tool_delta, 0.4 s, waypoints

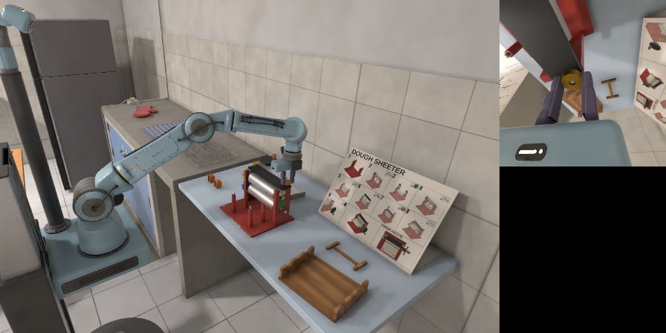R 158 564 1051, 0 100 -1, 90 1 43, 27. Base. Camera 752, 0 44 90, 100 -1 0

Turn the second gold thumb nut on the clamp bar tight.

R491494498500500603473
